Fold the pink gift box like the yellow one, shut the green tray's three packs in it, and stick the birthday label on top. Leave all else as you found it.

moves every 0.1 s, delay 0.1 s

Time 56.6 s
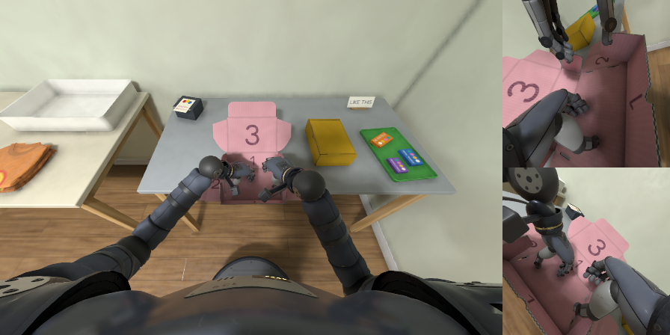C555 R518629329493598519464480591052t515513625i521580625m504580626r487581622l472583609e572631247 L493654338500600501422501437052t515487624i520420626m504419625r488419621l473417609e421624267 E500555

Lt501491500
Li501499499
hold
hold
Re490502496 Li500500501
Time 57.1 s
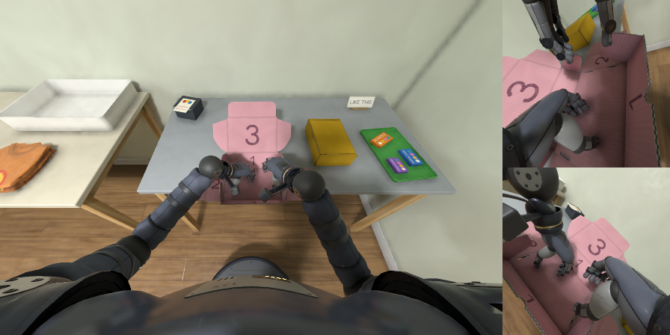C555 R518630330493598519464480591052t515513625i521580625m504580626r487581622l472583609e572631247 L493654338500600500422500437052t515487624i521419625m504419625r487419621l473417609e421624267 E500555

Re480504491 Li500501501
Re476504489
hold
hold
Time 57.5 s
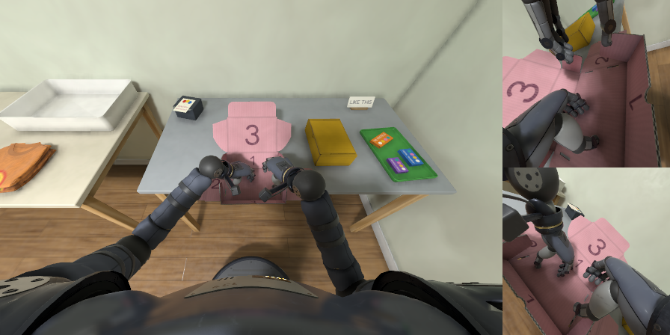C555 R518629330493598518464480591052t515513625i521580625m504580626r487581622l472583609e565633244 L493654338500600500422500437053t515487625i521419626m504419625r487419621l473417609e422624267 E500555

R502501502t500501500i500499500m500499500r500499500l500499500 Lm500501500
R512499502502498501500t500505500i500495500m500495500r500495500l500495500e520497498 Li500502500
R524498501504496503500e542493493
R539498494506494505500i500498500m500499500e556488476
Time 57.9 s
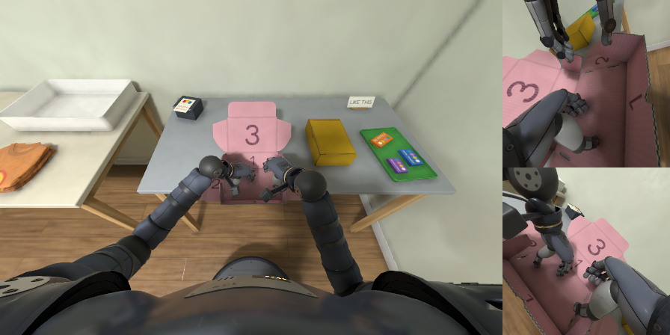C555 R522629330492597521462478590048t515516625i521578625m504578626r487578622l472580609e574631243 L493654338500600500422500437052t515486625i521419626m504420625r488419621l473417609e422624267 E500555

R549499485508493506500t500512498i500494499m500497499e562481458
R552503479509492506500t500503500i500498500e565471444 Li499502500
R552509478509492505500t500508498i500495499m500496499e564458440
R550518481509491505500t500494501i500502501m500500501e561445446
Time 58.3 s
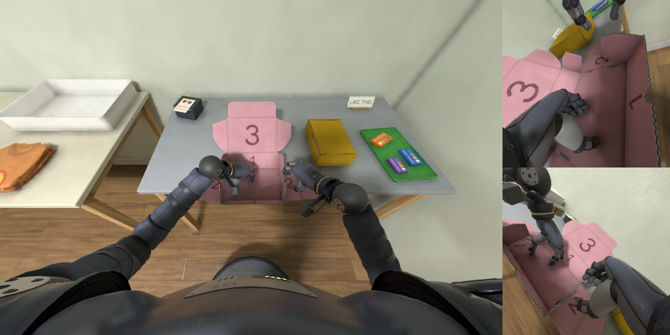C555 R541629323481593531455464582036t515524624i521573625m504574625r487576622l472578609e601619221 L493654338500600500422500437052t515487625i521419625m504420625r487419621l473417609e421624267 E500555

R545525486509492506500m500501501e559437463
R532524493507495505500e545450485
R517518499504498503500e528469502 Lm501500500
R508514502502498502500e521477510
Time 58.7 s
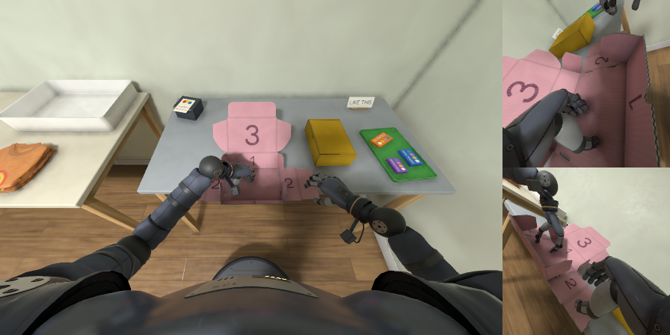C555 R557637318471588539450452572042t515519625i521575626m504575626r487576622l472578609e620598213 L493654338500600500422500437052t514487625i521419625m504420625r488419621l473417609e421624267 E500555

R504513503502497502500e526471520 Lt502491499i500503499
R505514502502497502500e535457536
R507515502502498501500e535451547
R510516503502499501500e526455549 Li500499500
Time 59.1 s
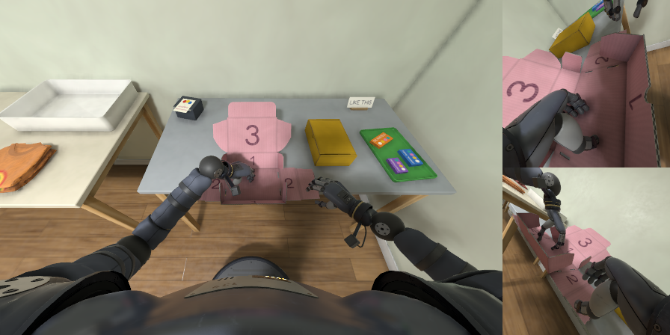C555 R560643318467585540449448569042t515518625i521575626m504575626r487576622l472578609e633582227 L493654338500600500422500437051t515486624i521422625m505420625r488419621l473417609e421624267 E500555

R512521505504498502500e512476539
R511530508505496503500 Li500498501m499500501
R506535511506494504500 Li501498501
R502526521505495505500 Li501498501
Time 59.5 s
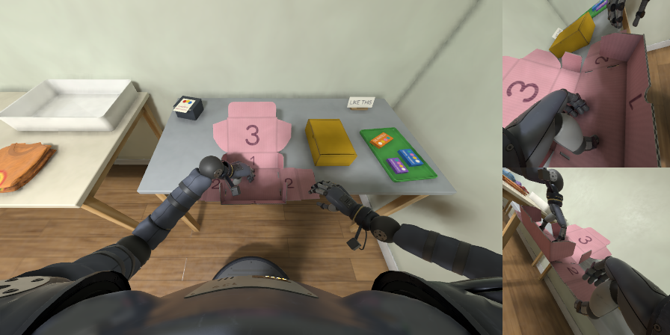C555 R564651320464582544448443564042t515518625i521575626m504575626r487576622l472578609e636577238 L493655338500600500422500437051t515486624i521421625m505420625r487419621l473417609e422624267 E500555

R500511531504496504500 Lt502492500i501497501
R500491524503497503500
R500474510502498502500 Li501496500
R495460502501498501500t499501500
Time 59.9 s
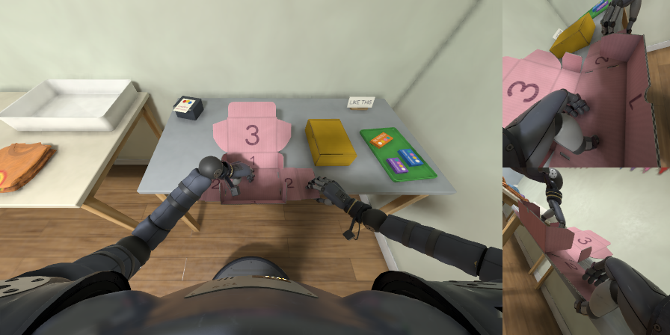C555 R564654329456576548448435556043t516518625i521575626m504575626r487576622l472578609e634582245 L493654338500600501422501437051t515487624i521422626m504420625r487419621l473417609e421624266 E500555

R488453501t499499500i500502500m500503500r500502500l500502500
R479451503498499498500 Li500497500m500499500
R470455504496500497500t500498500i500502500l500502500
R467465504494500496500t500497499i500503499m500503499r500503500l500503500
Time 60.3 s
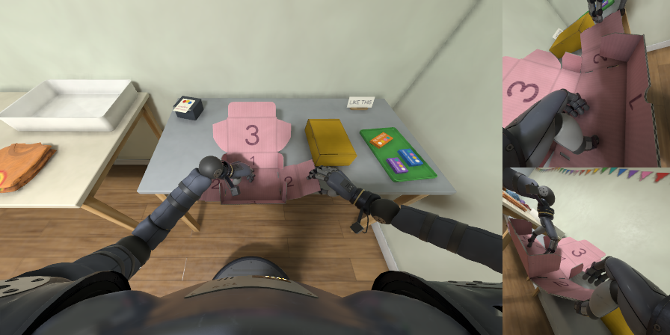C555 R558634330456577546446436555046t515516625i521577626m504577626r487578622l472579609e637574243 L493654338500600501422500437052t515487624i522419625m504420625r487419621l473417609e421624267 E500555

R468476503494500495500t500497499 Lt501492500
R471482503494500494500i500502500m500502500e481549489 Li499499500
R468485504492502493500t501497499i500504500m500503500r500503500l500503500e473554502 Lm500499501
R458487507490503491500t502497500e462560522
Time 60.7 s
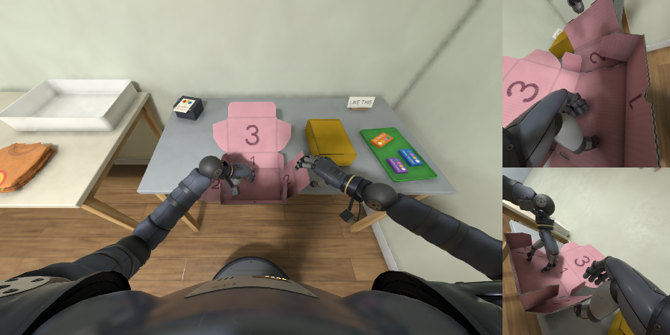C555 R544623330463584539442446561054t513512624i521579625m504580625r487580622l472582609e629592241 L493654338500600500422500437052t515486624i521419625m504420625r487419621l473417609e421624267 E500555

R451493508489503490500t502495500i500505500m500505500r500505500l501503500e451560539
R447503507488503489500l501502500 Li500500501
R452510507488503490500t502496500i500504500m500504500r500504500l500503500
R464513506490502492500t502498501l500503500
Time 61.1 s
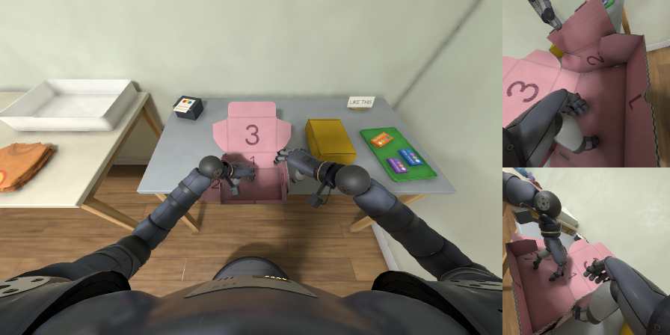C555 R524622332477594526438466570064t514506624i521584625m504585625r487585622l473586609e607613259 L493654338500600501422500437052t515487624i521419626m504420625r487419621l473417609e421624267 E500555

R486509505491502493500t502496501i500504500m500504500r500504500l500505499
R517499506490502492500t502497501 Lt502493500
R540496507489502492500t502495500i500505500m500505500r500505500l500504499 Li500501500
R550502508489502492500t502496500l500503499
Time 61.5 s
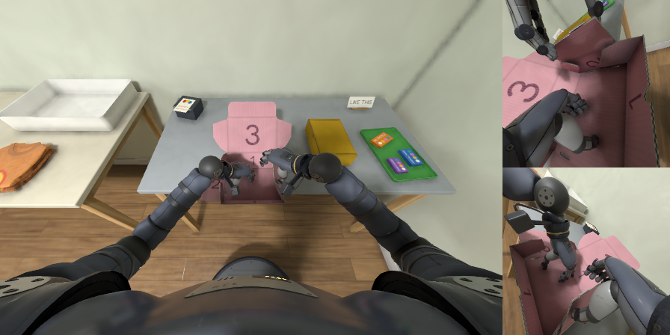C555 R524623333490599513437484576072t515502624i521589625m504588625r487589622l473591608e606611268 L493654338500600501422501437052t515486624i521419626m504420626r487419621l473417609e422624267 E500555

R539507498490503492500t501493499i500507500m500507500r500507500l500505498 Li500501499
R515505478492504494500t501494500l500504498 Lm500498500
R492504464493505495500t499498500
R479506462494505496500t499502500
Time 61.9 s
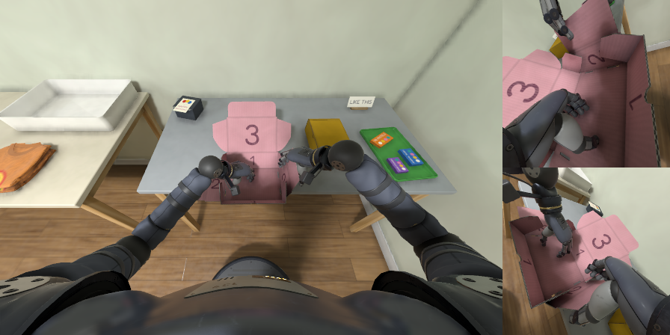C555 R536625327500600500440500580086t516495624i521596625m504595625r487596622l473595607e610608266 L493654338500600500422500437052t515487624i521420625m504420625r487419621l473417609e421624267 E500555

R473514470494505496500
R471525483494506496500
R473535494494506496500
R480542500493505496500 Lm500498501
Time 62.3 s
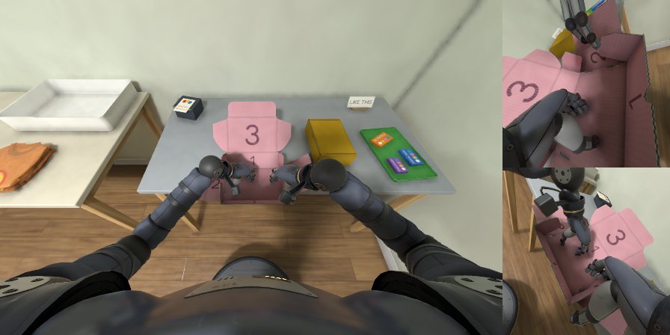C555 R525632316505599491448510585084t516498624i521596625m504596625r487596622l473594607e599616267 L493654338500600500422500437052t515486624i521420625m504420625r487419621l473417609e421624267 E500555

R488541503495504497500 Lt501493500i500500501
R495532504
R499522509499500500500
R501514518 Lt501493500
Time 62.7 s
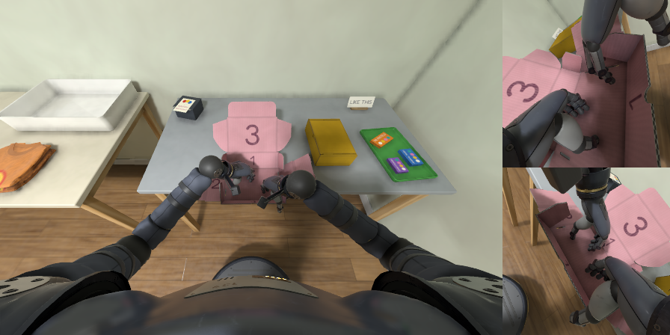C555 R520647316508599485452517586084t516498624i521596625m504596625r487596622l473594607e595619265 L493654338500600500422500437051t515486624i521420626m504420625r487419621l473417609e421624267 E500555

R500509525
R500506529 Lt501494500
R500508525t499502501
R500514514
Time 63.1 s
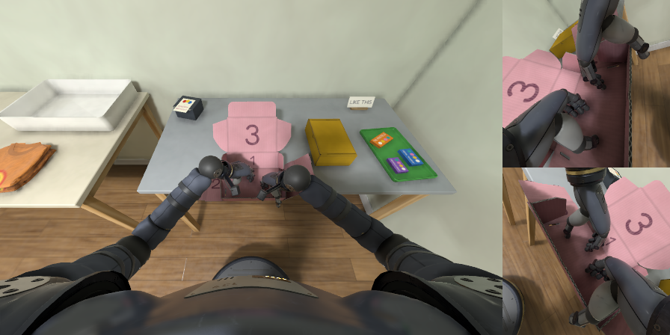C555 R520651326508598485452517586085t516496624i521596625m504596625r487596622l473594607e593619270 L493654338500600501422501437051t515486624i521420626m504419626r487419621l473417609e421624267 E500555

R500515505
R501512501t499503501
Rt499505501 Li500500499
Rt499506501m501502501 Lt502495500m500499500
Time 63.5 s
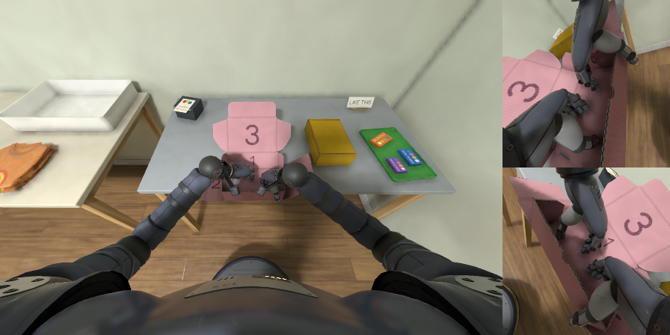C555 R520652328507599486452515586086t515494624i521595625m503594625r487596622l473594607e592619270 L493654338500600501422501437051t515486624i521419626m504419626r487419621l473417609e421624268 E500555

Rm501503501
Rt499507501 L500508500t502498500i500498500m500497500r500498500l500498500
Rm501504501 L500498500499500499500
Ri500502500 L499487501498502496500t502500500
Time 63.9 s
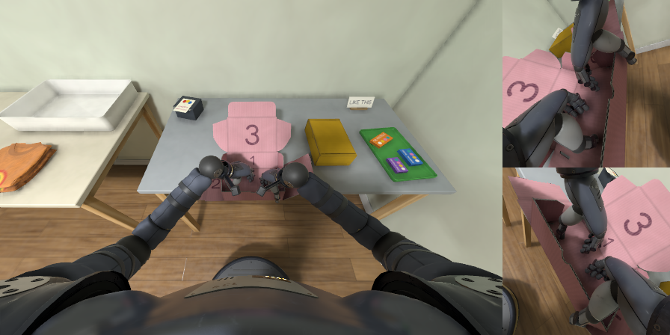C555 R520652328507599487452515586083t515496624i521595626m504594625r487596622l473594607e592619269 L493654337500600500422500437051t516484624i521418625m504417625r487418621l472416609e421624267 E500555

Rt499506502m501505501 L497477503497506492500t500503500
L494475503496509488500t499504500m500501500
Rt499507502i499503500m501506501 L493476504495510487500t499504500
L492477505495510487500
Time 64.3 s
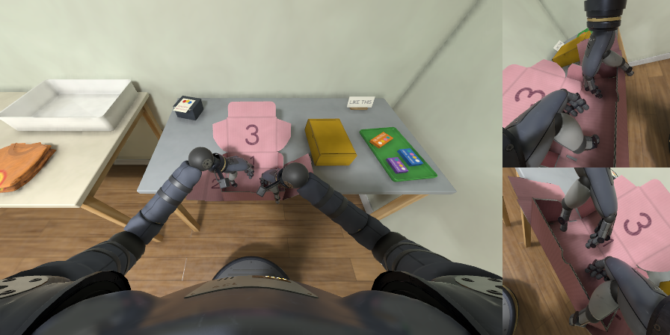C555 R520652328508599487452515586087t515495624i521597626m504594625r487596622l473594607e592619269 L491643337514599494416509446055t516487624i521418625m504417625r487417621l472415609e416621270 E500555

Rt500510502i500499500 L491478505495510487500m500501500
Rt500506501i500499500m500501500r500495500l499499501 L488480505495510487500
Rt500509501i500497500m500498500 L484481505495509487500
L481484505495509488500
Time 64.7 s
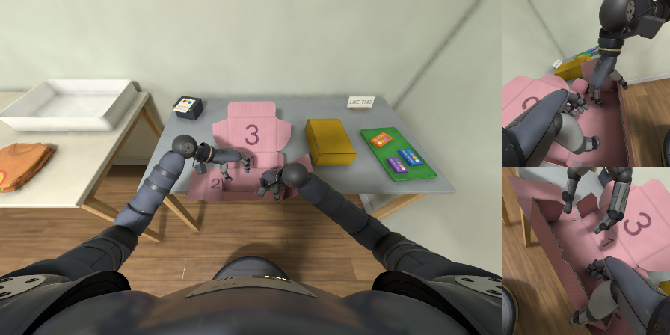C555 R520652328508599487452515586085t515496624i521596626m504595625r487594622l473593608e592619269 L488634338529595486412521457056t515489624i521418625m504417625r487417621l472415609e413618273 E500555

L478488506495510488500
L477492506495510487500
Rt500504501 L475498506494510487500
Rt500503501i501500500 L476502506495510489500
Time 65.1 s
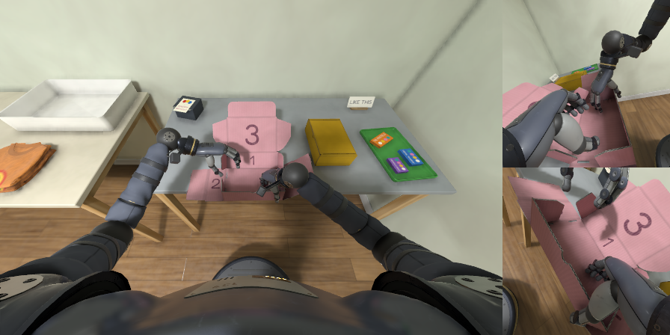C555 R520652328507599487452515586083t515497624i520596625m504594625r487591622l472593608e592619269 L477629339545585473412537469056t515489624i521418625m504417625r487417621l472415609e410615275 E500555

Rt500502501i500501500m500500501 L480503506496508491500
Rt500502501 L487503505497505494500
Rm500501500
Rt500503501
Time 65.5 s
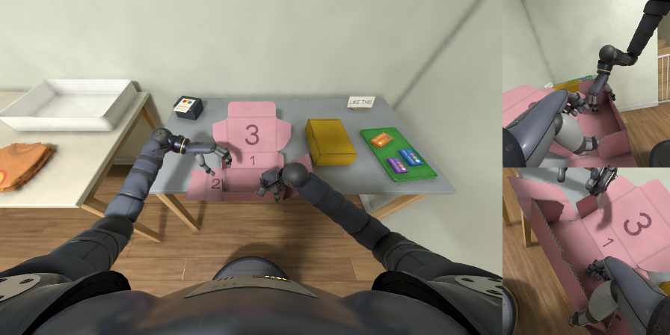C555 R520652328507599487452515586087t515493624i520595626m504593625r487591622l472593608e592619269 L471629340551579466414544474056t515489624i521418625m504417625r487417621l472415609e411614278 E500555

Ri501502500 L501502501500500500500
hold
L500502502
Lt503499500i500497500
Lt527484499i501488500m500490501r500496501l500499500
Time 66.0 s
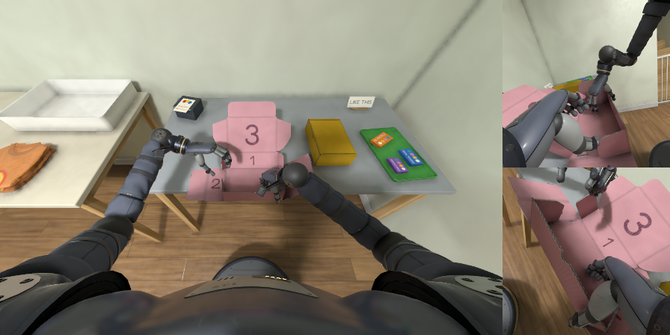C555 R520652328507599487452515586088t516492623i521595626m504594625r487591622l472593608e592619269 L471629340551579466414544474056t516489624i521418625m504417625r487417621l472415609e411614277 E500555

Lt549461488i503459489m500471501r499485500l498494498
Lt551439470i505449478m500450492r497458491l493480491
Lt525429456i504460478m500446480r496452484l490471484
Lt495441459i503479484m501463481r496461481l491473482
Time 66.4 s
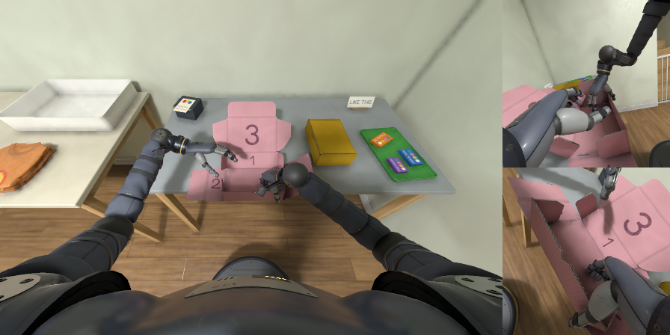C555 R520652328507599487452515586088t516492623i521595626m504594625r487591622l472593608e592619269 L471629340551579466414544474048t575432599i525368608m504369620r485379616l466397602e411614278 E500555

Li502490491m501482487r498481487l494483487
Lt489488491i501493493m500492492r499490491l498492493
Lt492495499m500494494r500494494l498495494
Rt500507502i500501500 L502504505m500495495r500495495l499497496
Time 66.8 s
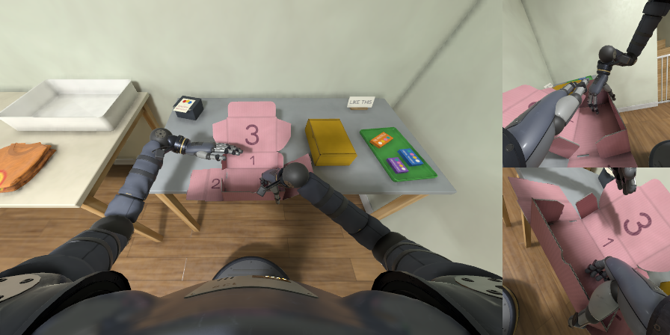C555 R520652328507599487452515586088t516492623i521595626m504594625r487591622l472593608e592619269 L471629340551579466414544474030t559398575i527357598m504349604r483358600l461379588e411614278 E500555

Rm500500501 L507509509t496498500
Rt500508502 L512517514
Rt500510502i501499500m500499500 L515526517
Rt500511502i501498500 L514533517
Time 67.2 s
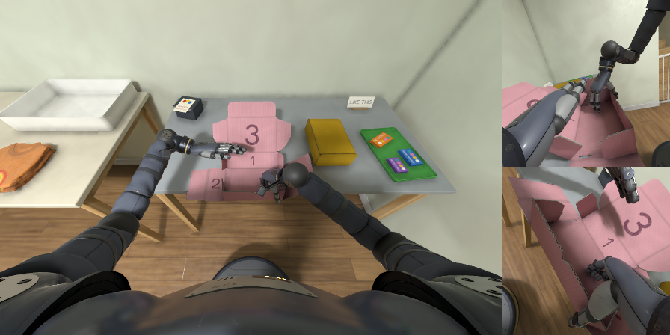C555 R520652328507599487452515586087t516493624i520596626m504594625r487591622l472593608e592619269 L476636344551579466414544474029t555396575i527357597m504346602r483355597l460377585e416614282 E500555

L510538513
L506535504
L503525490
Rt499505501i500499500 L501516479
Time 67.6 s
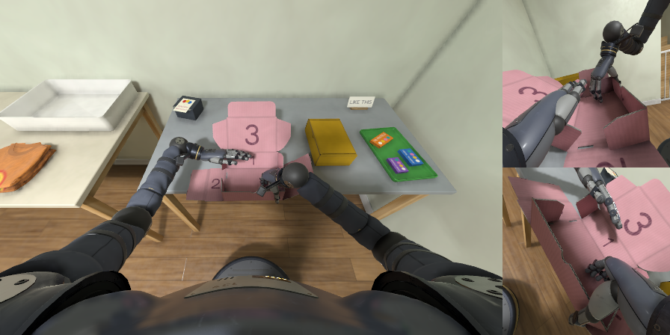C555 R520652328507599487452515586085t516495624i521596625m504594625r487591622l472593608e592619269 L479649345551579466414544475029t555396575i527357597m504346602r483355597l460377585e421616282 E500555

Rt499504501i501500500 L499511475
Rt499503501m500500501 L499514475
Ri500501501 L500515477
Rt500503501 L502518482500500500500
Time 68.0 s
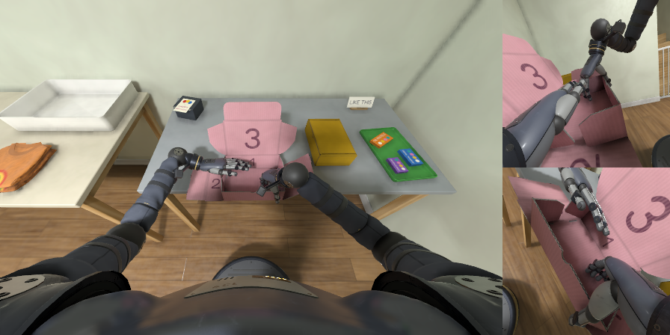C555 R520652328507599487452515586087t515493624i521596626m504594625r487591622l472593608e592619270 L479651335551581469414545476029t555396575i527357597m504346602r483355597l460377585e417620272 E500555

Rt500505501 L504522492507500500500
Rt500509502i500499500m500499500 L504520502511500500500
Rt500510502i501498500 L504515506509501499500
L504511505506501499500
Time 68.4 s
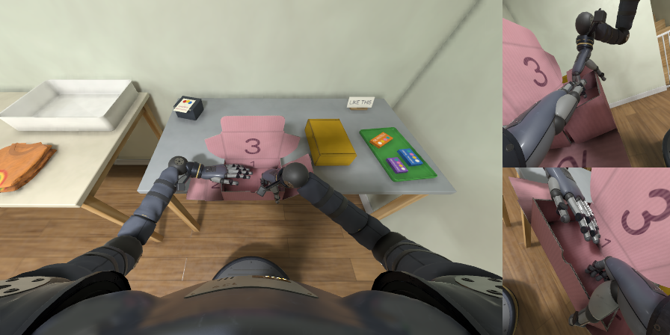C555 R520652328507599487452515586085t515495624i520596626m503594625r487591622l472593608e592619270 L480656334550585484414548484029t555396575i527357597m504346602r483355597l460377585e417623266 E500555

L504509505506500500500
L503508504505500500500
hold
L502508501
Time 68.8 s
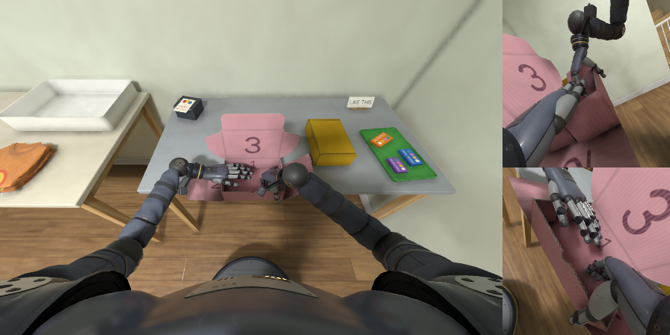C555 R520652328507599487452515586085t516496624i520596626m504594625r487591622l472593608e593619269 L481657335550586492414549488029t556396574i527357597m504346602r483355597l460377585e417623265 E500555

hold
hold
Re494505494
Re483513485
Re474519478
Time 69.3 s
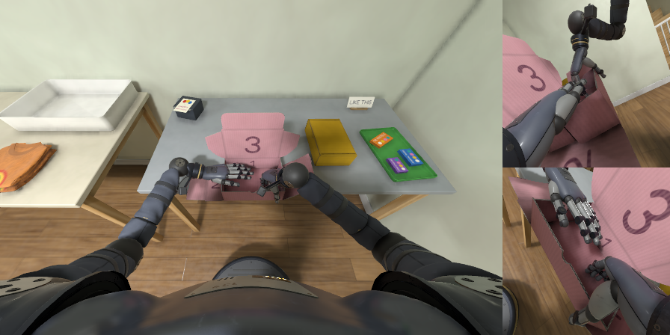C555 R520652328507599487452515586085t516496624i520596626m504594625r487591622l472593608e590621267 L481657335550586492414549488029t556396574i527357597m504346602r483355597l460377585e417623265 E500555

Re469520476
Re466519476
Re464516476
Re462514477
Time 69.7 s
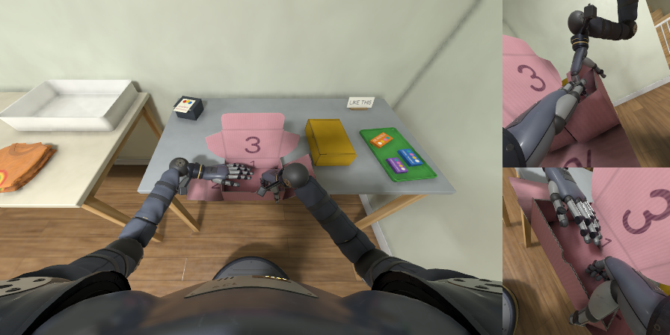C555 R520652328507599487452515586084t516496624i520596626m504594625r487591622l472593608e576629257 L481657335550586492414549488029t556396574i527357597m504346602r483355597l460377585e417623265 E500555

Re473509484
hold
hold
R501499499e510497507
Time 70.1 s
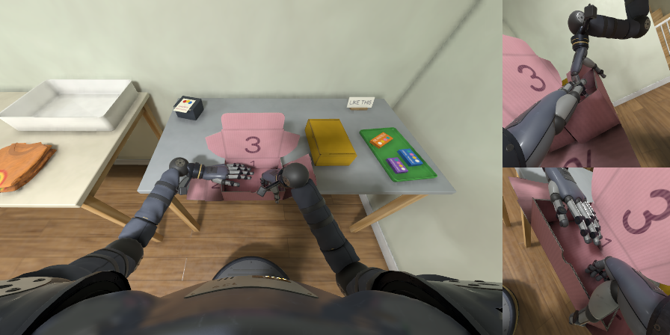C555 R520652328507599487452515586084t516496624i520596626m504594625r487591622l472593608e569631253 L481657335550586492414549488029t556396574i527357597m504346602r483355597l460377585e417623265 E500555

R502486497t499500500i501498499m500496500r500496500l500493501e513495512 Lt499499500
R504471496501499502500i500492499m500488500r500488500l500485501e511496508
R506462493505497504500i500492499m500488500 Lt498499500
R509462492509495507500i500489500m500488500r500488500l500495500 Lt499500501
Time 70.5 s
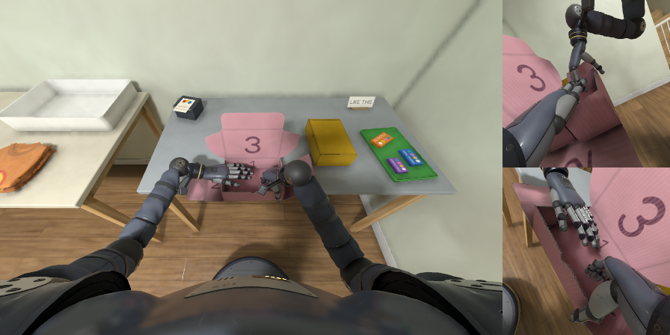C555 R521644326506599488451513586076t515497625i521590625m504586625r487584622l472582609e574630255 L481657335550586492413549488029t557396574i527357597m504346602r483355597l460377585e417623264 E500555

R512466495511495509500i500488500m500495500r500495500l500498500 Lt498500501
R516470496512495510500i500489500m500495500r500496500
R520473496512494510500i500495500m500496500 Lt499500500
R526480494512494510500t500506501m500498500 Lt499500500
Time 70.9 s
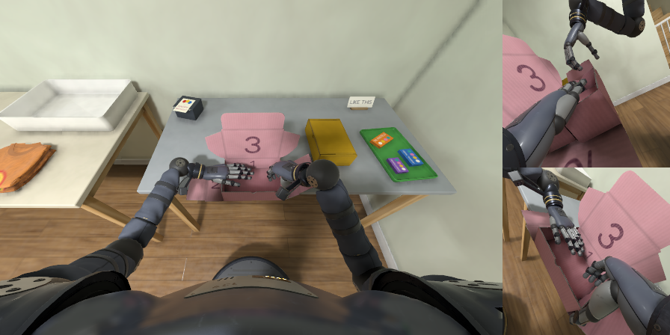C555 R526629323493600505444492582066t515496624i521577625m504577625r487576622l472578609e583628248 L481657335550586492413549488029t555396574i527357597m504346602r483355597l460377585e417623264 E500555

R532486493512494510500t501519501i500493499m500496499
R536491492512494510500t500507500i500499500m500499500e532487453 Lt499499500
R537493492512494510500t500507499e528483450 Lt498499500
R536496491512495510500t500506499e524480450 Lt499500500
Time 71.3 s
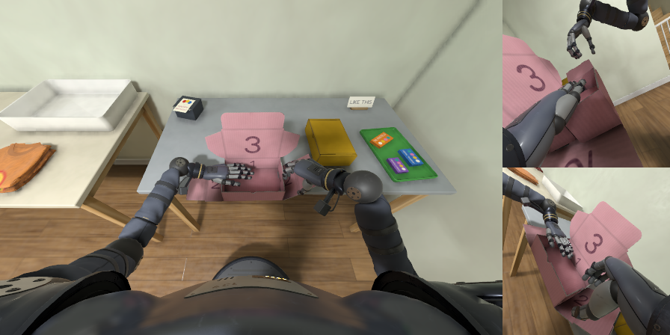C555 R539623321477595521439469573051t515508625i521573625m504574625r487576622l472577609e597623230 L481657335549587492413548488029t554395574i527357597m504346602r483355597l460377585e417623264 E500555

R535499492512495510500t500510499i500501500m500501500e519479454 Lt500500501
R532508496512494510500t500507500i500496500m500499500e509484462 Lt502501501
R527518501512494510500t501516498i500491498m500496499e497492473 Lt502501501
R518528506512495510500t500503500i500499500m500499500e485504485 Lt501501501
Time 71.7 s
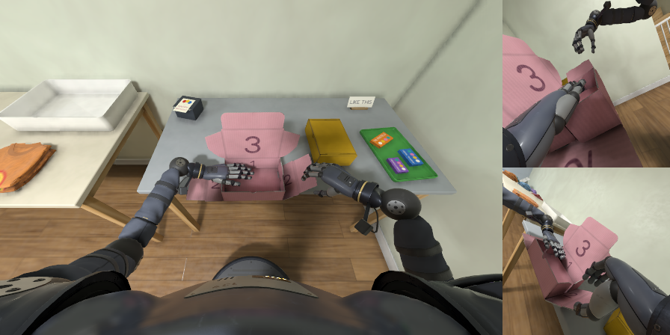C555 R553623318461585535440448561043t515516624i521573625m504574625r487576622l472577609e601616213 L481657335549587492413548488029t555396574i527357597m504346602r483355597l460377585e417623265 E500555

R509531511512495510500i500504500m500502500e478514499 Lt501501500
R503522524509496508500i500506501 Lt501500500
R498508534506496506500
R488492526503495503500
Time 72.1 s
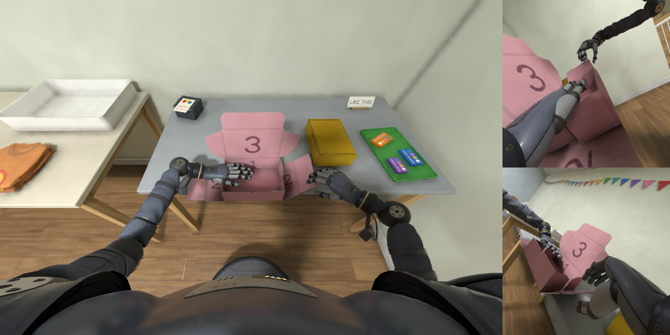C555 R557632326448573545445432548041t515519624i521575625m504575625r487576622l472577609e595622220 L481657335549587492413548488029t556396574i527357597m504346602r483355597l460377585e417623265 E500555

R477481509502494502500 L500508499
R472476500501494501500 Lt499500500
R470476499501494501500
R463480500501492501500
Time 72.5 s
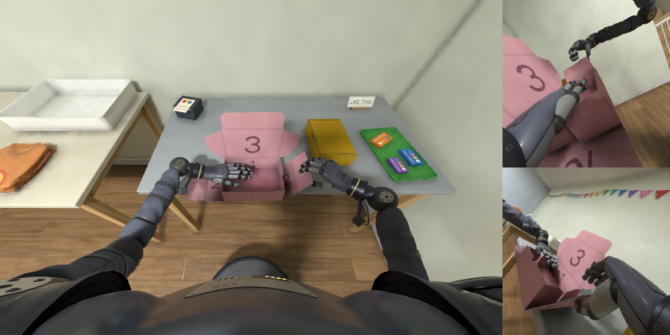C555 R547624330442570542443429541042t515518624i521575625m504575625r487576622l472577609e596623226 L481657335549587492413548488029t556396574i527357597m504346602r483355597l460377585e417623265 E500555

R455486500500491501500
R451496501500491501500 Lt499499500
R453506502501491502500
R461517501501491502500t500501500
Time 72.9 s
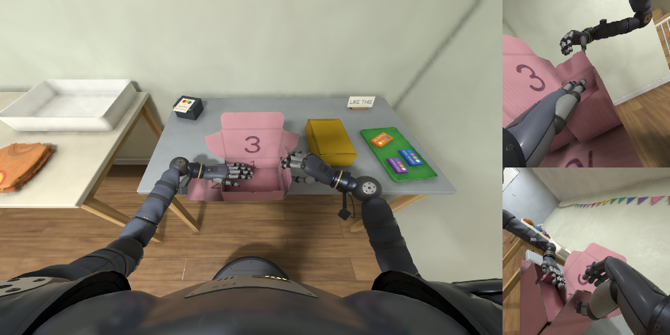C555 R528620329436569535439428533043t515517624i521575625m504575625r487576622l472577609e592626235 L481657335549587492413548488029t555396574i527357597m504346602r483355597l460377585e417623265 E500555

R473521501501490502500t501503500 Lt500500501
R496507502501488503500 Lt501501501
R520490505500488503500t502501500i500501500m500501500r500501500l500501500 Lt499500501
R539487508500493502500 Lt497499501
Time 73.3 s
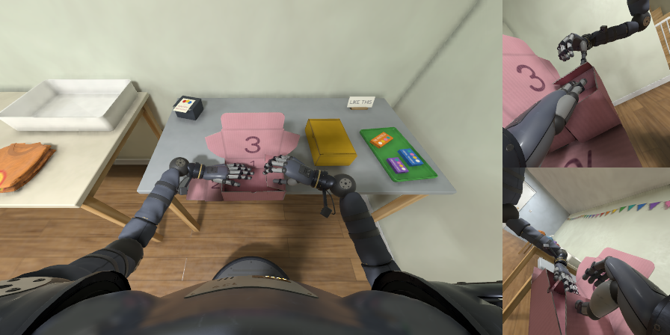C555 R521624329429566525438425521040t515520624i521575625m504575625r487576622l472577609e591626242 L482657335550586492413549488030t557396574i527357597m504346602r483355597l460377585e417623265 E500555

R547493510 Lt499500500
R550499510500501501500t500498500
R550502510
R550506509500501500500
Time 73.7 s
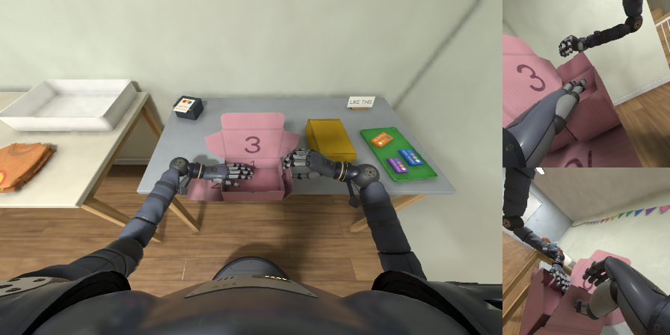C555 R541621332427565523438424519043t515518624i521576625m504576625r487576622l472578609e598622244 L481657335549587492413548488029t555396574i527357597m504346602r483355597l460377585e417623265 E500555

R547508509500501500500
R539509507500502500500 Lt500500501
R529508506
R515506504 Lt500501501
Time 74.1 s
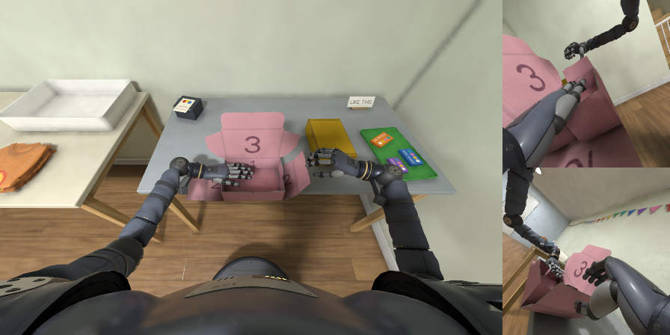C555 R559624335427564525439423520044t515518624i521576625m504576625r487576622l472578609e602620245 L481657335549587492413548488029t555396574i527357597m504346602r483355597l460377585e417623265 E500555

R505502502500500500500
R500501501
Lt501500500
Lt503500500
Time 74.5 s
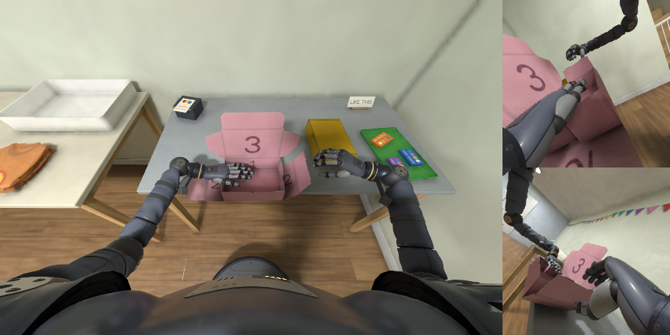C555 R562625336427564525439423520044t515518624i521576625m504576625r487576622l472578609e603619245 L481657335549587492413548488030t554396575i527357597m504346602r483355597l460377585e417623265 E500555

Lt502500499
R499501501
R499501501 Lt497499500
Lt496498500
